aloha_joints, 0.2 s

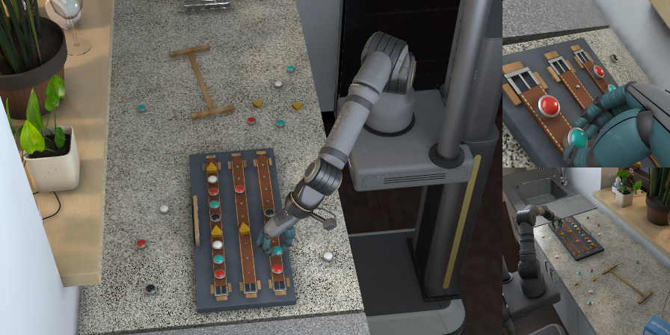R joints -69 37 -14 83 -30 40 69, 401 435 48, -1 -1 -100, 98 18 -1, 18, tips 13 25 104, 20 56 105, 5 55 105. Torso joints 579. Base. Camera 526 1553 1481, -5 -69 -72, -100 9 -3
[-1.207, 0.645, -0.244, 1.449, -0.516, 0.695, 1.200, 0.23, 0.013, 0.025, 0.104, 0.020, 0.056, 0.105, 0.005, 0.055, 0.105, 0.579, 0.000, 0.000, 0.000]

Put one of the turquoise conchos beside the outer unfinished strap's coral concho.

[-1.200, 0.666, -0.246, 1.425, -0.513, 0.693, 1.205, 0.05, 0.012, 0.036, 0.101, 0.019, 0.049, 0.103, 0.005, 0.050, 0.103, 0.579, 0.000, 0.000, 0.001]
